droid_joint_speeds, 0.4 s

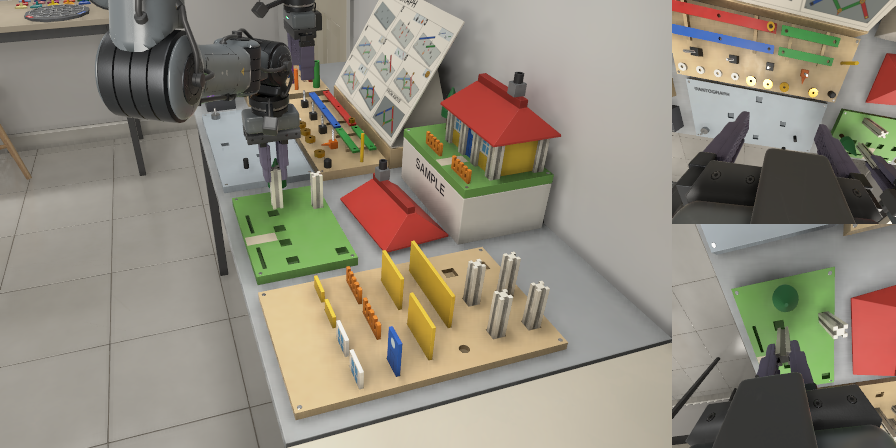R joints -11 13 -61 96 19 -79 -47, 172 -1 98, 0 0 -100, 100 0 0, 19. L joints -22 -1 5 117 6 -94 -11, 299 280 196, 0 0 -100, 0 -100 0, 94. Torso joints 687. Base. Camera 2 -941 611, 24 80 -55, 95 -30 -1

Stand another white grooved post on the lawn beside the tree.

[0.00, -0.05, -0.03, -0.12, 0.00, 0.08, 0.03, 1.00, 0.00, 0.00, 0.00, 0.00, 0.00, 0.00, 0.00, 0.00, 0.000, 0.000, 0.000, 0.000]
